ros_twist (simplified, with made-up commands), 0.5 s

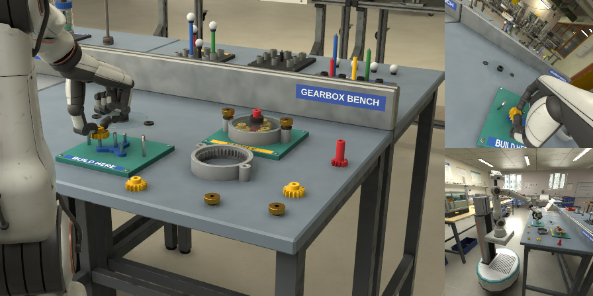R 482 278 54, 6 1 -100, 99 -8 6, 2, tips 25 49 154, 27 82 157, 9 64 89, -14 61 80, -31 59 72. Base. Camera -458 -687 536, 76 53 -36, 57 -82 0

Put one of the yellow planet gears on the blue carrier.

twist: {linear: {x: -0.001, y: 0.000, z: -0.020}, angular: {x: 0.00, y: 0.00, z: 0.00}}
gripper: {position: 0.000}
thumb: {thumb_x: 0.000, thumb_y: 0.000, thumb_z: 0.000}
index: {index_x: 0.000, index_y: 0.000, index_z: 0.000}
middle: {middle_x: 0.000, middle_y: 0.000, middle_z: 0.000}
ring: {ring_x: 0.000, ring_y: 0.000, ring_z: 0.000}
little: {little_x: 0.000, little_y: 0.000, little_z: 0.000}
cmd_vel: {linear: {x: 0.000, y: 0.000}, angular: {z: 0.000}}
